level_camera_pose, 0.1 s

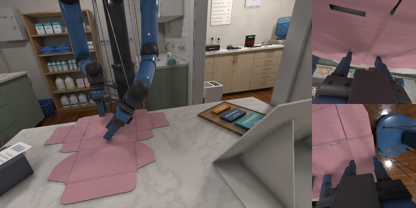R -304 347 720, 1 100 -9, -16 9 98, 50. L -228 357 549, -67 73 -11, 16 0 -99, 66. Base. Camera 378, -3 41 91, 100 8 0
R424587430501600491484509598050 L443589387433573489516500401066 B500500500

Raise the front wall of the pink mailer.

R424585431501600492484509598050 L443592388434574489516500401066
